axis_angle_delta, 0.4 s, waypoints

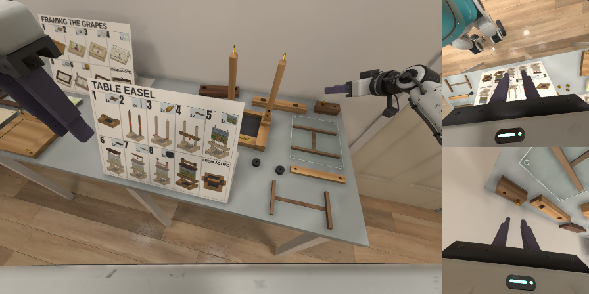R 727 -432 112, 74 21 -64, -28 96 0, 31. L 339 239 323, 0 0 -100, 30 95 0, 34. Base. Head 0 54. Camera 143 0 541, 59 0 -81, 0 -100 0

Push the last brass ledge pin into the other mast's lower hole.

right position: -0.1 0.0 -5.8; rotation: -0.42 0.44 -0.79 1.0
left position: 0.0 0.0 0.0
base: 0.0 0.0 0.0
